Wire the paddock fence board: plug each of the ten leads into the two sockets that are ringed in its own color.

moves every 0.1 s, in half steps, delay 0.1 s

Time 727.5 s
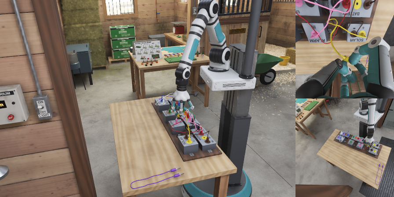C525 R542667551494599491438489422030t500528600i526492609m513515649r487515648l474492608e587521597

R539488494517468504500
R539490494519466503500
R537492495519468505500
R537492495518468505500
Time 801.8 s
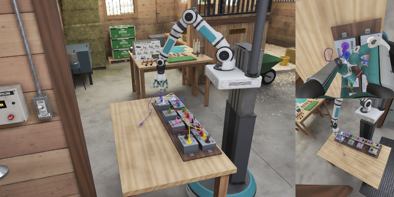C525 R517682685498600505559505419049t500528600i526492608m521528647r480528647l474492608e572536658

R500494500489518496500
hold
hold
Rt500496511m497497500r502497500
Rt500483531
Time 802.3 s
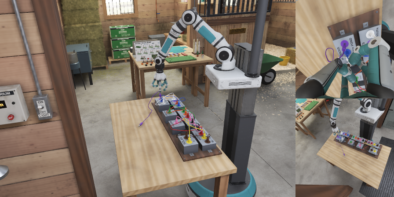C525 R517681685500600500552500415049t500528600i526492608m521528647r480528647l474492608e572537659

Rt500477534r502497500
Rt500481520
Rt500481512
Rt500481508
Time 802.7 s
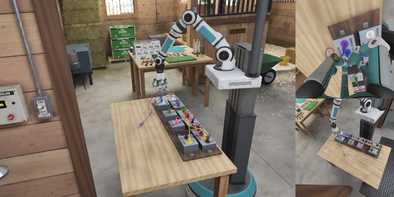C525 R517681685500600501552501415030t500507633i526492608m518525647r482525647l474492608e572537659

Rt500480508
Rt500480507
Rt500480506
hold
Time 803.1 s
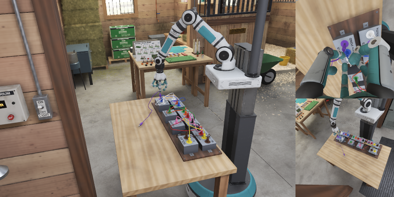C525 R517681685500600501552501415035t500486642i526492608m518525647r482525647l474492608e572537659

hold
R503524501t500496501
R504548500t500497501
R504546500
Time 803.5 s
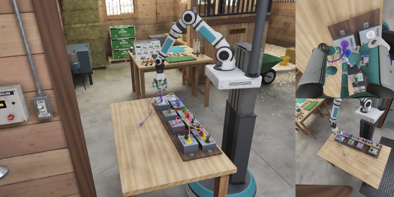C525 R517685685500600501552500415044t500471646i526492608m518525647r482525647l474492608e569540660

R503530501500498500500
R502514499
hold
hold
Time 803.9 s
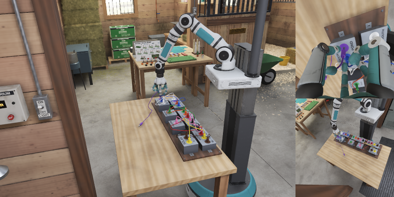C525 R517691685500600500553500415045t500469647i526492608m518525647r482525647l474492608e567543661

hold
Rt500512502m495493501r505493501
hold
Rt500513501m495493501r505493501
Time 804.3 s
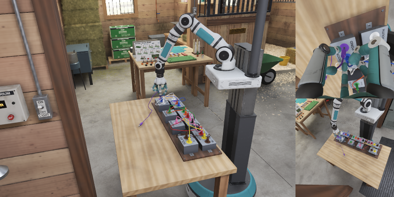C525 R517691685500600500553500415034t500477649i526492608m515521648r485521648l474492608e567543661

Rt500513498m495493500r505493500
Rm495493500r505493500
Rm494491498r506492499
Rm493490497r507491497
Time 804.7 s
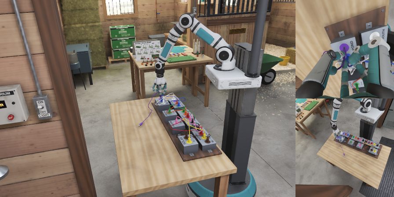C525 R517691685500600500553500415016t500489647i526492608m510515649r489515648l474492608e567543661

Rm493490496r507490496
Rt500501499r507490495
Rt500502498r506493496
Rt500503497m495495496r508491494
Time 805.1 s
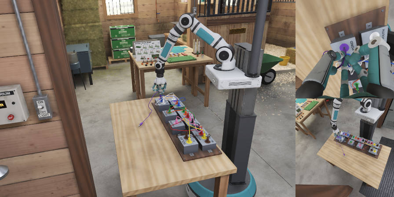C525 R517691685500600501553500415003t500488647i526492608m505505646r494507646l474492608e567542661

Rt500505497m493494495r510489491
Rt500507497m491493493r511488490
R503504501t500509496m492496495r512488489
R503508501t500512495m494497496r513488488
